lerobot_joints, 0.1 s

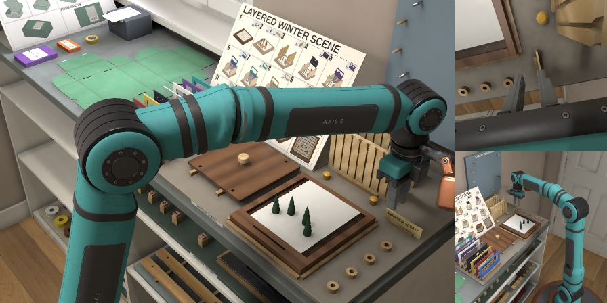R joints 4 9 91 0 80 69, 747 -49 88, 0 0 -100, 96 29 0, 21. Base. Camera 61 -754 875, 33 74 -58, 91 -40 -1
{"j1.pos": 4.1, "j2.pos": 8.8, "j3.pos": 90.6, "j4.pos": 0.2, "j5.pos": 80.4, "j6.pos": 68.8, "grip.pos": 19, "forward.pos": 0.0, "left.pos": 0.0, "turn_left.pos": 0.0}

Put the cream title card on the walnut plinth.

{"j1.pos": 4.9, "j2.pos": 10.8, "j3.pos": 89.9, "j4.pos": 0.0, "j5.pos": 78.8, "j6.pos": 68.1, "grip.pos": 19, "forward.pos": 0.1, "left.pos": 0.0, "turn_left.pos": 0.0}
